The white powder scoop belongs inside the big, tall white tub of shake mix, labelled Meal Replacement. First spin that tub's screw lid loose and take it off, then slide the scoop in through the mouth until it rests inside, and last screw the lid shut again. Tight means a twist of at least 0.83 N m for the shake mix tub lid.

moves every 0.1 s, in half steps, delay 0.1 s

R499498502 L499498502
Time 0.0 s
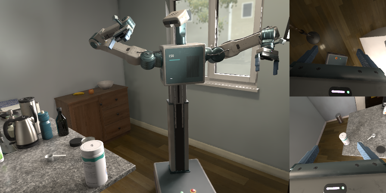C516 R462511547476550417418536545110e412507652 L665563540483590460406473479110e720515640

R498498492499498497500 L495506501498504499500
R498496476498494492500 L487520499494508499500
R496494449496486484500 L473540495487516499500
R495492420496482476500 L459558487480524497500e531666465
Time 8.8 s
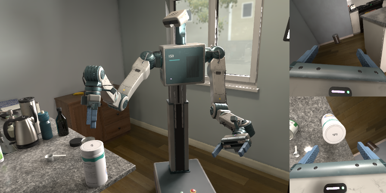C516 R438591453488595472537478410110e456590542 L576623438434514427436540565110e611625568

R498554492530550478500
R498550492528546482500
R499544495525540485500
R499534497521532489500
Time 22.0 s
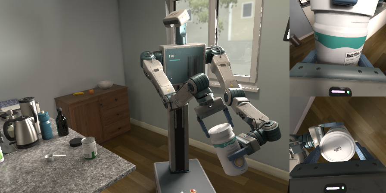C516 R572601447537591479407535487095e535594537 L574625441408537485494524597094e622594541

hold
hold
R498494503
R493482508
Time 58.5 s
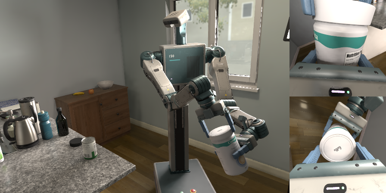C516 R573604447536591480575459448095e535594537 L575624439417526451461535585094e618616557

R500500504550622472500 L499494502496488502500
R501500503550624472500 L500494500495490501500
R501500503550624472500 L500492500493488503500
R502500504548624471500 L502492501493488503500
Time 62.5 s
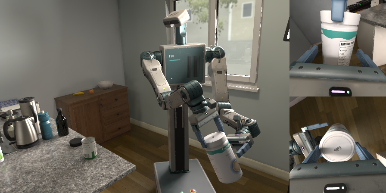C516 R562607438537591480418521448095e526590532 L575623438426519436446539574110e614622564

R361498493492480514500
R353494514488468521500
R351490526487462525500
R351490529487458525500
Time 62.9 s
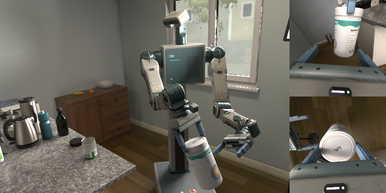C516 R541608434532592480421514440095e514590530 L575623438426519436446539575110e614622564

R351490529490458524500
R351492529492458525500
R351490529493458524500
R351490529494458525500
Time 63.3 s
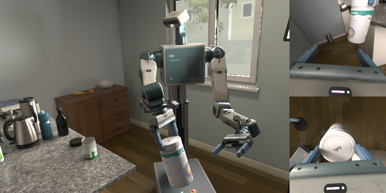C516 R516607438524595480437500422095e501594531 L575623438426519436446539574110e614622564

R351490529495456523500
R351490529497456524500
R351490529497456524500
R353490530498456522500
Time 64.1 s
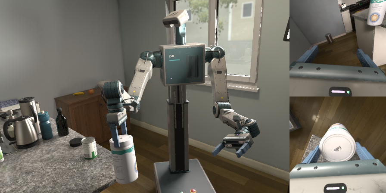C516 R467606447507599486484487402095e473592535 L574623438426519436446539574110e614622564

R356490529506456520500
R378502524510462515500
R416524512517474506500
R455540501519486500500
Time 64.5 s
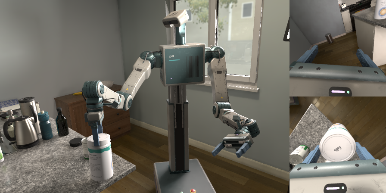C516 R442606451499600490510490401095e461588538 L574623438426519436446539574110e614622564

R484542495516494496500 L503498502
R499530497
R503514502
hold
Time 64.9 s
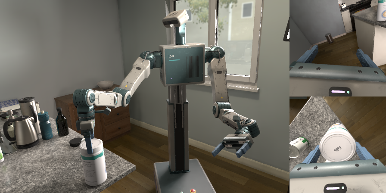C516 R436613450501600500516500401095e461582535 L575623438426519436446539574110e614622564

hold
hold
hold
hold
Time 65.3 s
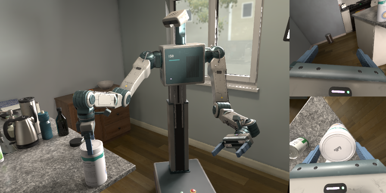C516 R436614451501600500516500401095e461582535 L574623439426519436446539574110e614622564

hold
R505492503
R507492504
R508492502
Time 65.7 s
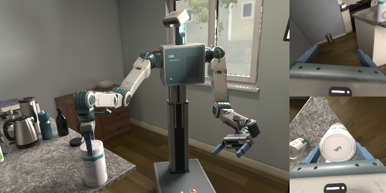C516 R437614450501600500516500401095e461582535 L574623438426519436446539574110e614622564

hold
hold
hold
hold
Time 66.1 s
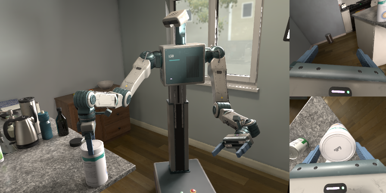C516 R437614450501600500516500401095e462582535 L574623438426519436446539574110e614622564

R502494504502500501515
hold
hold
hold
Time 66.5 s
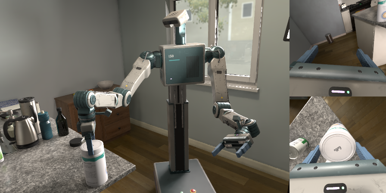C516 R437614450500600501516501401095e462582534 L574623438426519436446539574110e614622564

hold
hold
hold
hold
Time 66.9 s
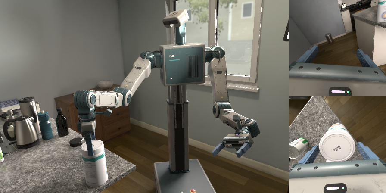C516 R437614450500600501516501401110e462581534 L575623438426519436446539574110e614622564

hold
R501496505
hold
hold
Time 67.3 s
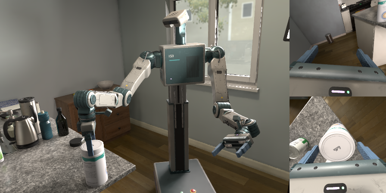C516 R437614450500600501516501401110e462582534 L575623438426519436446539574110e614622564

hold
hold
R502484504
R502470504497500501500
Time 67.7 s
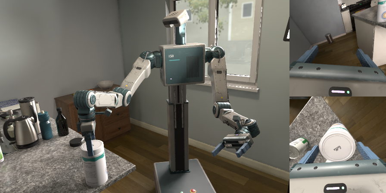C516 R437614450500600501516501401110e462582534 L574623438426519436446539574110e614622564

R503450507493500503500
R504438509488500504500
R505434515479500508500
R506436520473500509500
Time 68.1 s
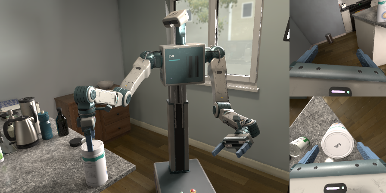C516 R437608451499600498516498401110e461582535 L574623438426519436446539574110e614622564

R508444521469500512500
R509448520472500511500
R508458517476500509500
R506468513482500506500
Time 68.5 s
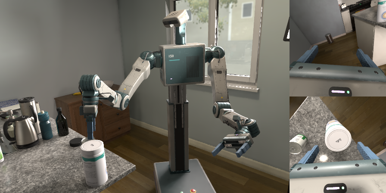C516 R438599453493598482517483403110e457589541 L574623439426519436446539574110e614622564

hold
R504490505
hold
hold
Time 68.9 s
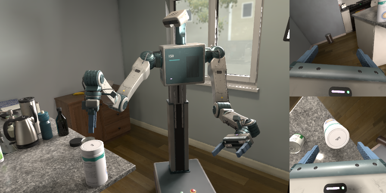C516 R439595455491596475518477404110e455592543 L575623438426519436446539574110e614622564

hold
hold
hold
hold
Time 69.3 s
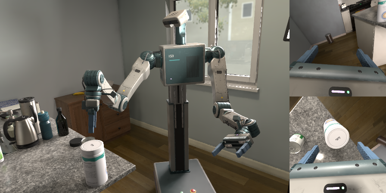C516 R439595455491596475517477404110e455592543 L575623438426519436446539574110e614622564

hold
hold
hold
hold
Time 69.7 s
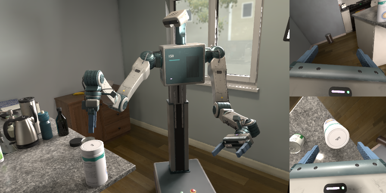C516 R439595455491596475517477404110e455592543 L574623438426519436446539574110e614622564

done
